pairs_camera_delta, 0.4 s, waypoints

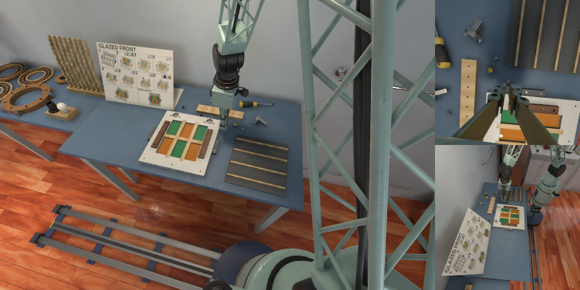R 32 -98 854, 0 55 83, -29 80 -53, 9. Base. Camera 1582, 0 -57 -82

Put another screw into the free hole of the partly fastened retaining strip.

position x=-12 y=+4 z=-17 rotation rx=+0.6 ry=-15.1 rz=-8.6 grip=-9 | base forward=+0 left=-1 turn_left=+0.0
